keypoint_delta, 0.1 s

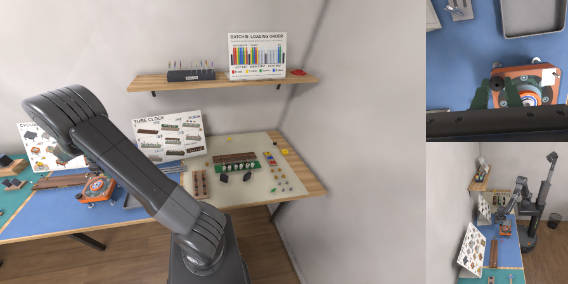R -530 613 444, 1 100 -1, 13 -1 -99, 25. Base. Head -9 41. Camera 723, 0 66 75, 100 0 0

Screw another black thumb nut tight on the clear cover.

R500500500498500516501500486 B500500500
